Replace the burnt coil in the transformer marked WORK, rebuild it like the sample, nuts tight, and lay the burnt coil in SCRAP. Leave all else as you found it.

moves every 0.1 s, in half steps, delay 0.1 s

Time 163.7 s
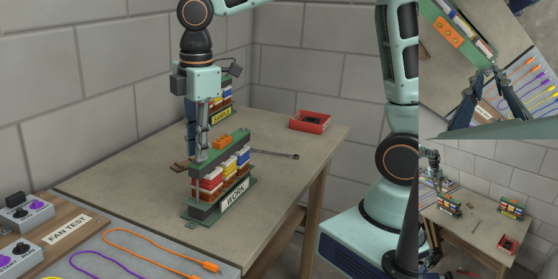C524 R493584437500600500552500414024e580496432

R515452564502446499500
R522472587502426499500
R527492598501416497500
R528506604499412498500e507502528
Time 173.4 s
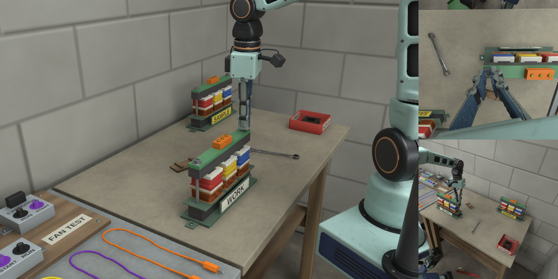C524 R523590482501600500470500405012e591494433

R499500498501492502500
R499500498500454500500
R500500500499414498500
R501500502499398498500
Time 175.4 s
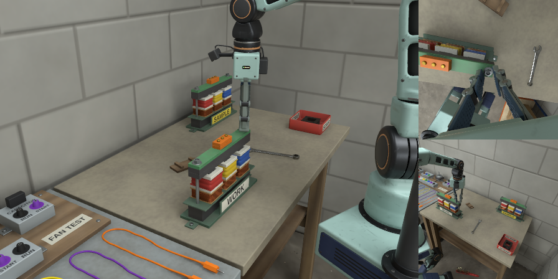C524 R522590482500600500491500600022e593494435

R500500500499390498500e507500510
R500500500501392497500
R501500502500394500500e509502514
R500500500500392500500
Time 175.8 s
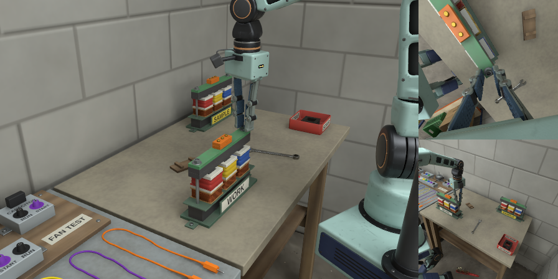C524 R522590482500600500428500569022e594494437

R501500502499392498500
R499500498499392498500e516506528
R500500500500400500500
R501500502500438500500
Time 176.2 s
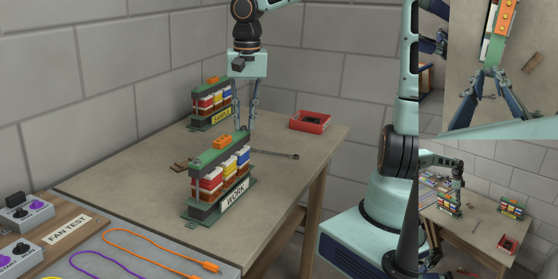C524 R523590482500600500401500489022e598495442

R500500500500476500500
hold
R499500498500500500478
hold
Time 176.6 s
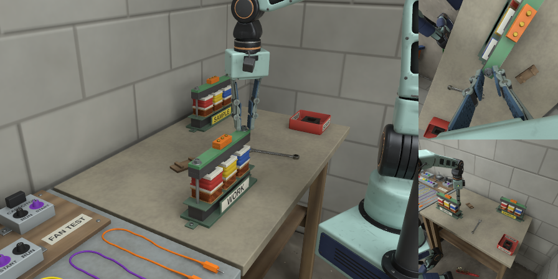C524 R523590482500600500402500478020e598496444

hold
hold
hold
hold
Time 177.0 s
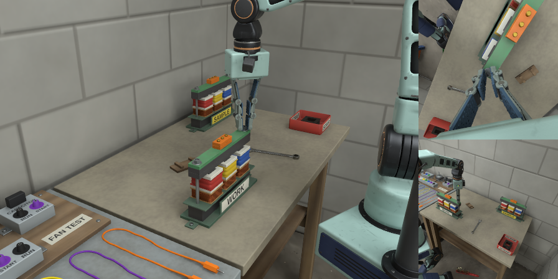C524 R522590482500600500402500478012e598496444

R501500502500508500500
R500500500500544500500
R500500500500584500500
R500500500501604502500
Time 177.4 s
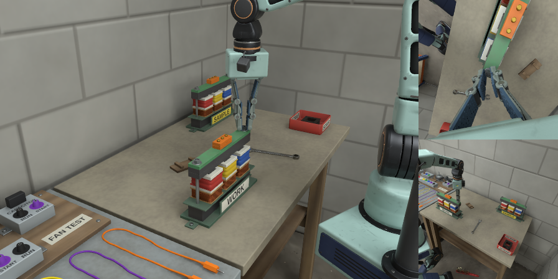C524 R522590482500600500400500510012e596495441

R503500501501610502500
R503500501500608500500
R503500501500606500500
R503500501500608500500
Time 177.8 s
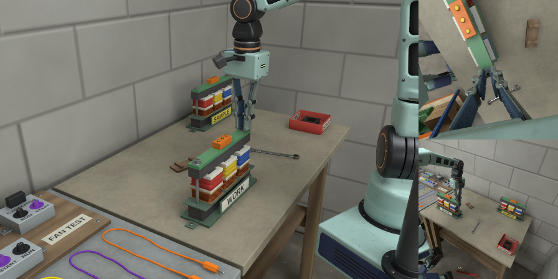C524 R522590482499600500431500572012e594494437

R504500498500608500500
R504500498500608500500
R504500498500606500500
R504500498500608500500
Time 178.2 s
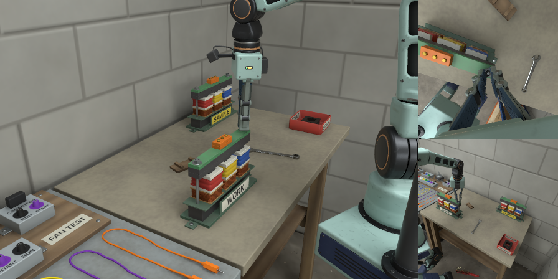C524 R522590482500600500514500599012e593494435

R504500498498608501500
R503500496498608501500
R503500496500606500500
R503500496500606500500
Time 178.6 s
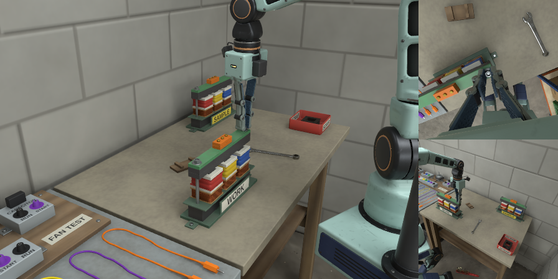C524 R522590482500600501581500559012e592494434

R503500496498608501500
R502500495498608501500
R502500495498606501500
R502500495499606503500
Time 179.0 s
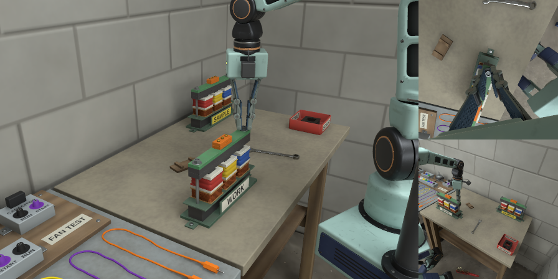C524 R522590482500600500598500482012e592494434

R500500496499608503500
R500498496498610501500
R500498496498608501500
R500498496500606500500
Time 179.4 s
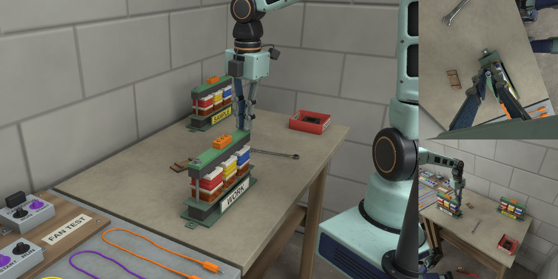C524 R523590482500600500563500422012e592494433

R498498496501608502500
R498498496499608503500
R498498496499600503500
R499498498500562500500
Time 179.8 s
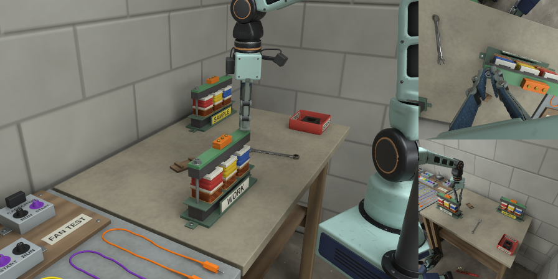C524 R523590482500600500480500402012e591494432

hold
hold
R499498498500500500500
hold
R499498498500500500510
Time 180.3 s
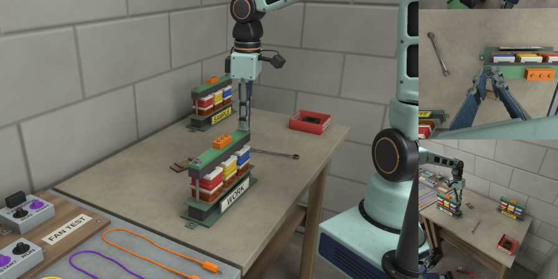C524 R523590482500600500470500405012e591494433

hold
R500500500
hold
R501500502500492500500
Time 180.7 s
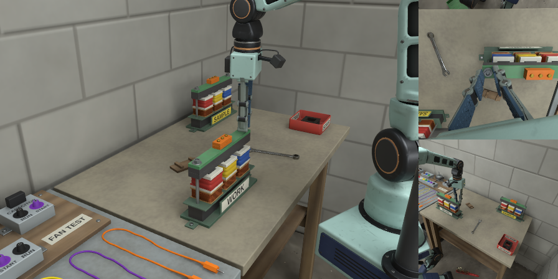C524 R522590482500600500470500405022e591494433

R500500500500456500500
R500500500500416500500
R500500500500396500500
R500500500499392498500e503500507
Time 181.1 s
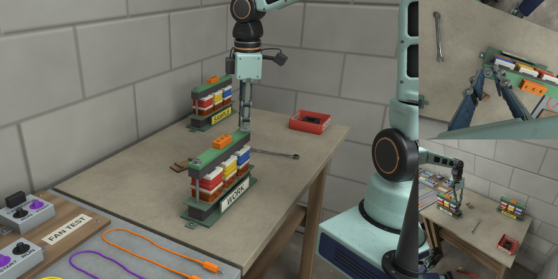C524 R523590482500600500521500402022e591494432

R500500500499390498500
R501500502500390500500
R499500498500392500500
R500500500501394497500
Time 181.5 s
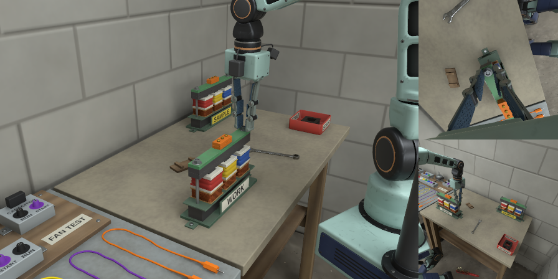C524 R523590482500600500586500449022e592494433

R501500502501394497500
R500500500500392500500
R500500500500394500500e505500506
R500500500499394498500
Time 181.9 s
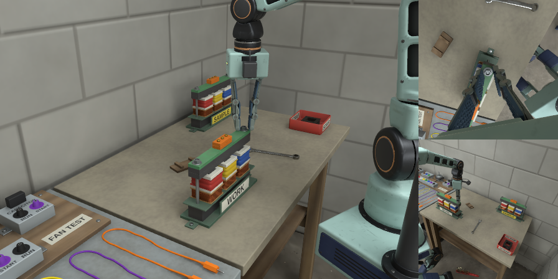C524 R522590482500600500597500526022e592494434

R501500502499394498500
R499502498499392498500
R499500498500390500500
R500500500500392500500
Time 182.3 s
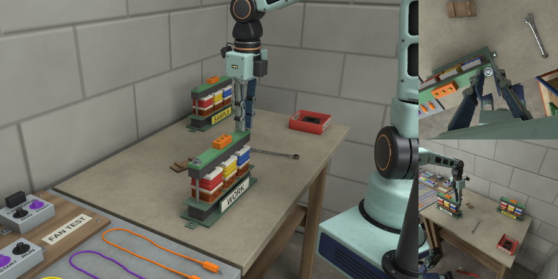C524 R522590482500600500557500582022e593494435

R503500501501394497500
R500502500501392497500
R500500500500392500500e507500510
R500500500500392500500
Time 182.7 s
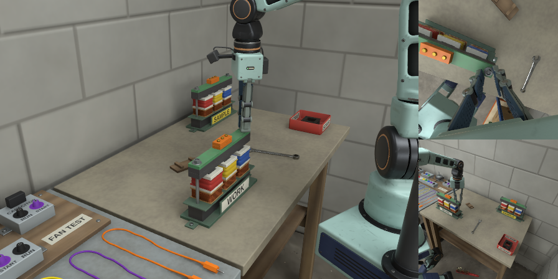C524 R522590482500600500480500598022e593494435

R501500502499392498500
R499500498499390498500
R500500500500392500500
R500500500502394499500
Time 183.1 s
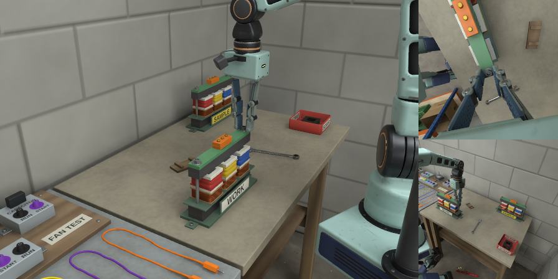C524 R523590482500600500411500545022e595494438

R500500500501392497500e515506526
R500500500499400498500
R501500502500438500500
R500500500500478500500
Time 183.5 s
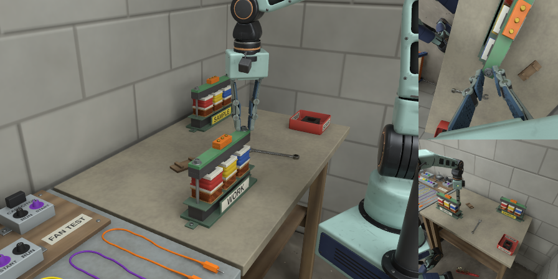C524 R523590482500600500402500480022e598495443

hold
R500500500500500500478
hold
hold
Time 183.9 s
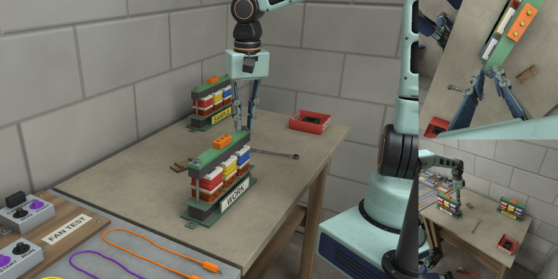C524 R523590482500600500402500478018e598495443

hold
hold
hold
R502500499500508500500
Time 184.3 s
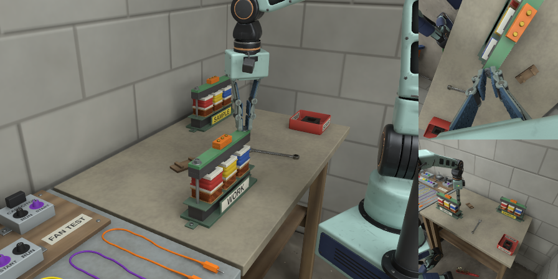C524 R522590482500600500402500478012e598495443

R502500499500544500500
R502500499500586500500
R502500499500604500500
R502500499500610500500
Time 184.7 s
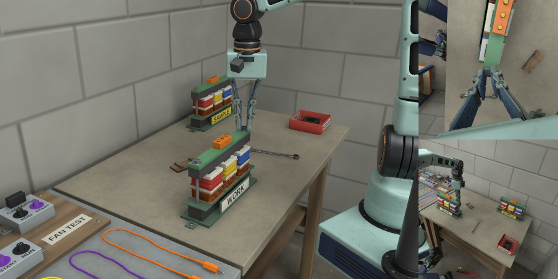C524 R522590482500600500404500529012e595495439

R503500501501610502500
R503500501501608502500
R502500499500608500500
R502500499498608501500
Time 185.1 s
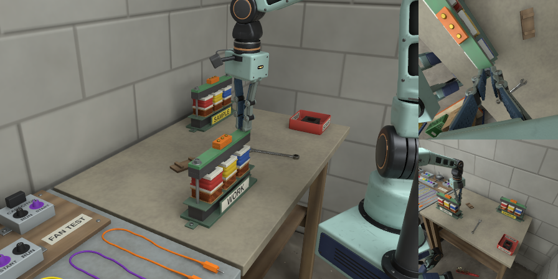C524 R522590482500600500455500590012e593494436

R504500498498608501500
R504500498500610500500
R504500498500610500500
R504500498500608500500
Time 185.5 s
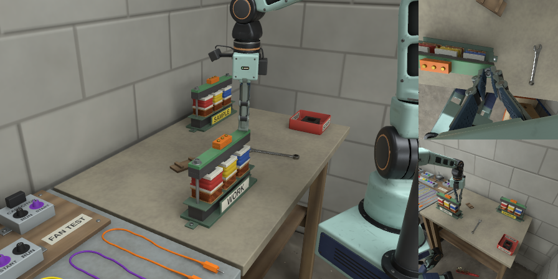C524 R522590482500600500533500595012e592494435

R504500498500610500500
R504500498498610501500
R503500496499608503500
R503500496500610500500
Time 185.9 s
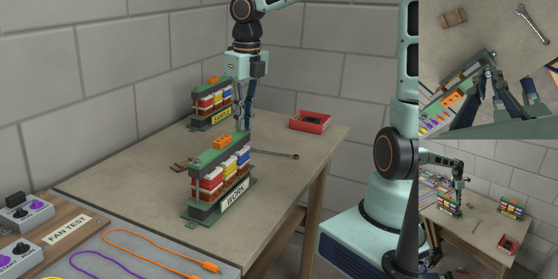C524 R522590482499600500591500541012e592494434

R503500496500610500500
R503500496498608501500
R501500497498610501500
R501500497498610501500
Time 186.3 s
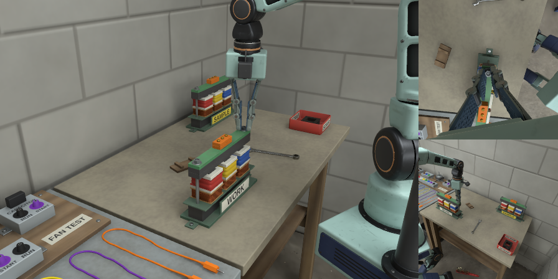C524 R522590482500600500596500473012e592494433

R501500497499610503500
R501500497501608502500
R501500497500608500500
R501500497498610501500
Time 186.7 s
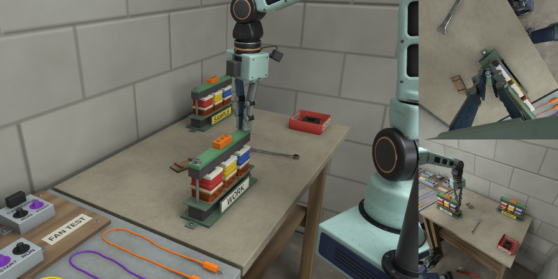C524 R523590482500600500547500411012e591494433

R501500497499608503500
R501500497501602502500
R499500498500566500500
hold
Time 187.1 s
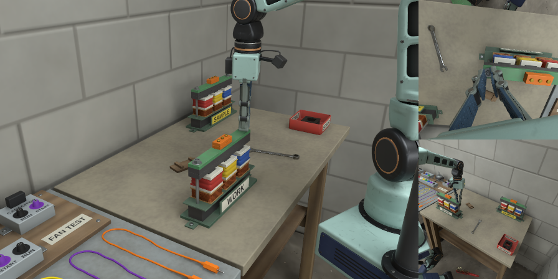C524 R523590482500600500472500404012e591494432

R499500498500504500500
hold
R500500500500500500510
hold
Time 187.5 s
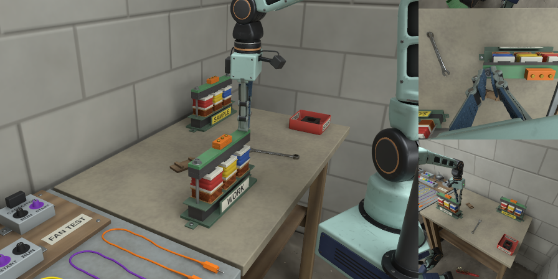C524 R523590482500600500470500405014e591494433

hold
R500500500
R500500500500494500500
R500500500500458500500
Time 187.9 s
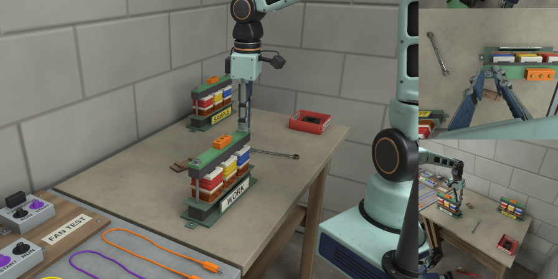C524 R523590482500600500471500404022e591494433

R500500500500418500500
R500500500499398498500
R500500500501394497500e504500509
R500500500502394499500
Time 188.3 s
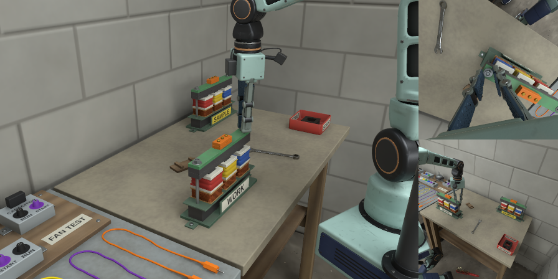C524 R522590482500600500539500408022e591494433

R501500502500396500500
R499500498499394498500
R500500500499396498500
R500500500499396498500
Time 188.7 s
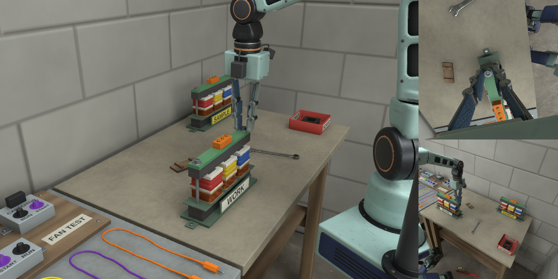C524 R523590482500600500593500463022e592494434

R500500500500396500500
R500500500500394500500
R500500500499394498500
R500500500499396498500
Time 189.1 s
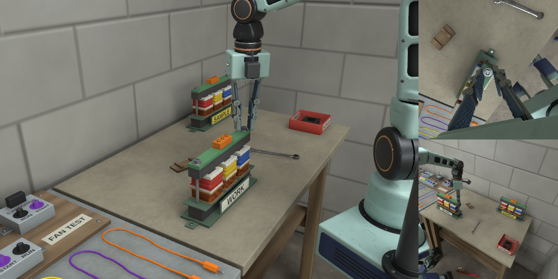C524 R523590482500600500592500539022e592494434

R500500500500396500500e505500506
R500500500502394499500
R501500502501404497500
R499500498499438498500
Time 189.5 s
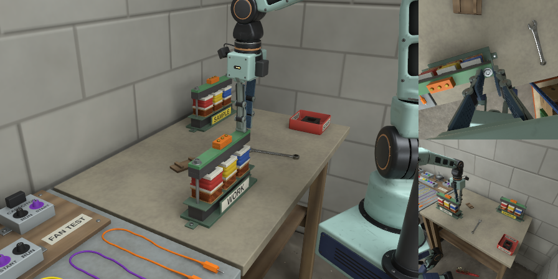C524 R523590482500600500540500592022e593494435

hold
R500500500
R500500500500500500478
hold
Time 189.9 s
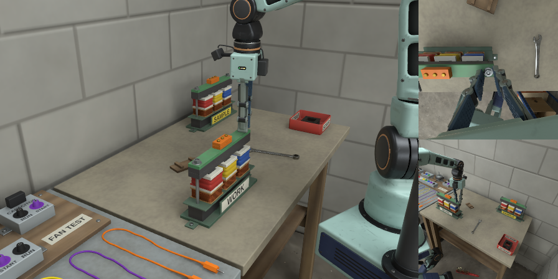C524 R522590482500600500530500595022e593494436

hold
hold
hold
hold
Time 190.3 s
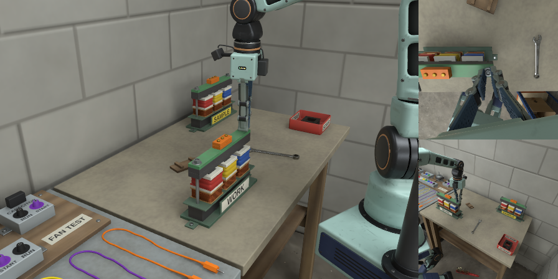C524 R523590482500600500530500595012e593494435

R500500500500508500500
R500500500501546502500
R500500500501586502500
R500500500501604502500
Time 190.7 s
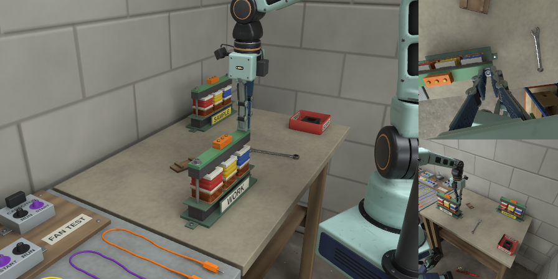C524 R523590482500600500559500581012e592494435

R500500500500608500500
R500500500499608503500
R500500500499608503500
R500500500500608500500
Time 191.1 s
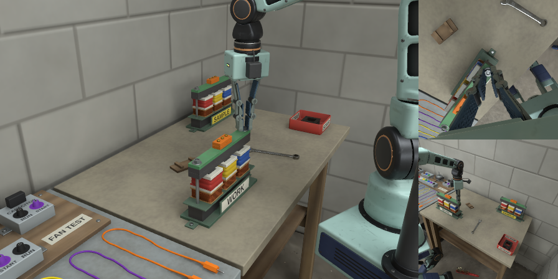C524 R522590482500600500599500513012e592494434

R501500502500608500500
R503500501501608502500
R503500501501610502500
R503500501501610502500
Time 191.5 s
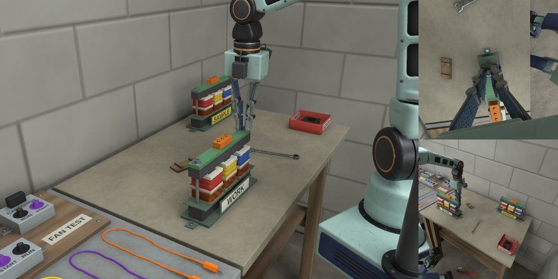C524 R522590482500600500578500437012e592494433

R503500501500610500500
R503500501500610500500
R503500501500602500500
R502500499500566500500
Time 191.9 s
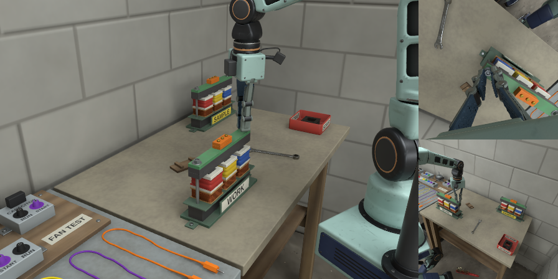C524 R522590482500600500519500402012e591494433

hold
R504500498500504500500
hold
R504500498500502500512
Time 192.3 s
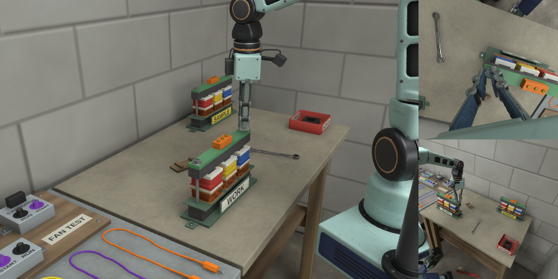C524 R522590482500600500500500400012e591494433

hold
hold
hold
R499496503
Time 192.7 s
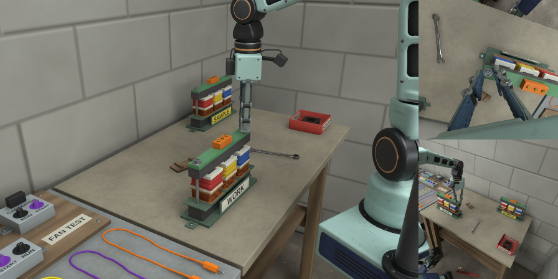C524 R523591482500600500499500400024e591494433

R503472507
R511450517500502500510
R531460545500510500500
R549492574500518500500
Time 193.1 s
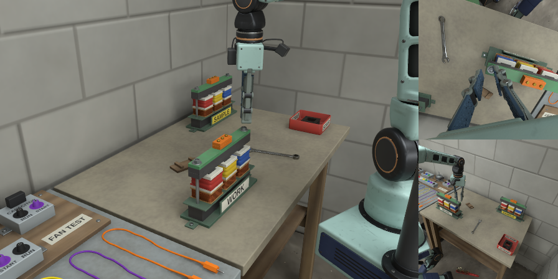C524 R526583486500600501496501400030e592494431

R556522588498522501500
R555540587500522500500e508508554
R554552583500522500500
R551556578500522500500
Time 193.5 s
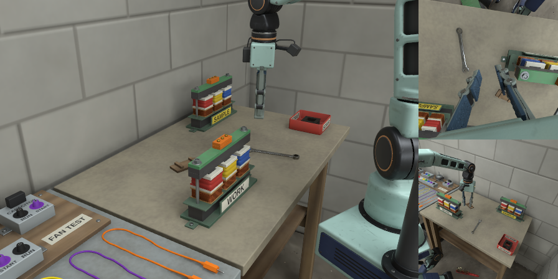C524 R538591505500600499479499402034e594495442

R546562571502520499500
R543570570502520499500
R536580556502516499500
R526588541503510501500
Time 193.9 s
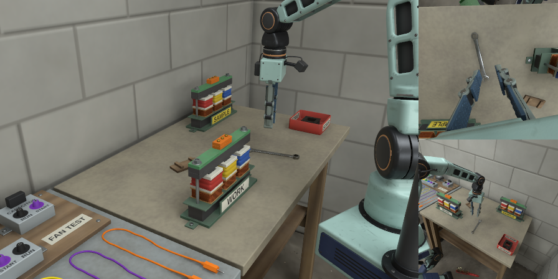C524 R547606519500600499465499406034e595499455

R513578523503504501500
R504556509
R500528500
R499510498
